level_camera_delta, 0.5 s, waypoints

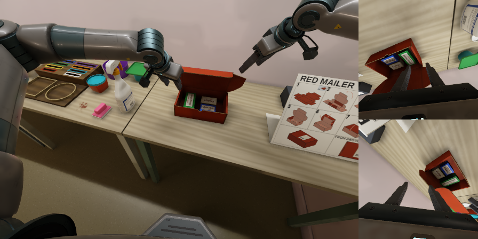R 290 310 551, -10 84 53, -89 16 -42, 72. L -27 393 536, 20 84 50, -90 -5 44, 51. Base. Camera 1350, 0 76 65, 100 0 0

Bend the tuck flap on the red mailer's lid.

R509524521505502498500 L490434570502540512519 B500500500
